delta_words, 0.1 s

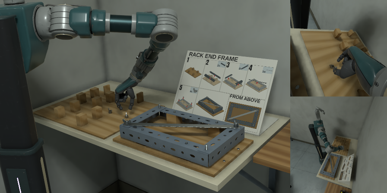R -132 586 1497, 0 100 -1, -100 0 9, 14, tips 15 26 124, 15 67 125, 7 44 74, -10 41 66, -21 39 59. Base. Camera 633, -3 34 94, 100 7 0

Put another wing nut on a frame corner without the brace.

R left 1 down 7 near 1 tipaway 0 open 1t500499501i499501500m500500500r500500500l501500499 B500500500
